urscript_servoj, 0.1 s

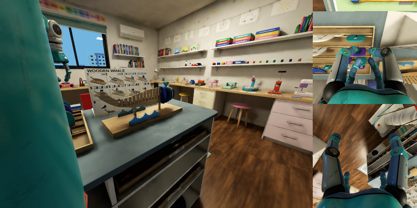R joints 123 67 -89 110 -54 90 156, 376 -196 1177, -1 0 -100, 0 100 0, 126, tips 0 -73 123, 72 0 123, 0 72 123, -72 0 123. L joints 57 134 -95 73 -51 75 -10, 102 785 1052, 0 0 -100, 71 71 0, 25, tips 0 20 123, 19 0 123, 0 -19 123, -19 0 123. Torso joints 450. Base. Head 52 17. Camera 138 73 1088, 59 75 -30, 78 -62 0
servoj([2.1437, 1.1768, -1.5495, 1.9267, -0.9423, 1.5792, 2.7213]) # right
rq_move(0) # right
set_thumb([0.000, -0.073, 0.123]) # right
set_index([0.072, 0.000, 0.123]) # right
set_middle([0.000, 0.072, 0.123]) # right
set_ring([-0.072, 0.000, 0.123]) # right
servoj([0.9878, 2.3301, -1.6495, 1.2788, -0.8867, 1.3127, -0.1685]) # left
rq_move(204) # left
set_thumb([0.000, 0.020, 0.123]) # left
set_index([0.019, 0.000, 0.123]) # left
set_middle([0.000, -0.019, 0.123]) # left
set_ring([-0.019, 0.000, 0.123]) # left
set_torso([0.450])
set_base([0.000, 0.000, 0.0000])
set_head([0.9011, 0.3018])

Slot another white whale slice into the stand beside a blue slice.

servoj([2.1481, 1.1819, -1.5473, 1.9366, -0.9400, 1.5785, 2.7279]) # right
servoj([0.9902, 2.3356, -1.6556, 1.2797, -0.8834, 1.3105, -0.1743]) # left
set_base([-0.032, 0.000, -0.0038])
